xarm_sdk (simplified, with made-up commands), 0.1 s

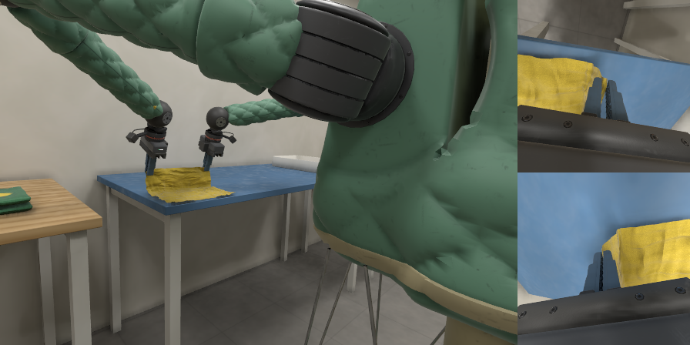R 834 -92 885, 35 0 -94, -94 0 -35, 2. L 839 143 886, 35 0 -94, 94 -1 35, 9. Base. Camera -145 581 1040, 70 -70 -14, -70 -71 4
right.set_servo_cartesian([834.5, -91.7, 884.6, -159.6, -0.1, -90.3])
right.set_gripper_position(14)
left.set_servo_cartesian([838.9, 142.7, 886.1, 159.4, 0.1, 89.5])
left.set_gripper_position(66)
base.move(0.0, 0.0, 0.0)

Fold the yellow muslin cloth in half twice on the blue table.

right.set_servo_cartesian([813.4, -92.3, 887.4, -154.6, -0.1, -90.4])
right.set_gripper_position(12)
left.set_servo_cartesian([817.9, 142.3, 889.0, 154.7, 0.1, 89.5])
left.set_gripper_position(42)
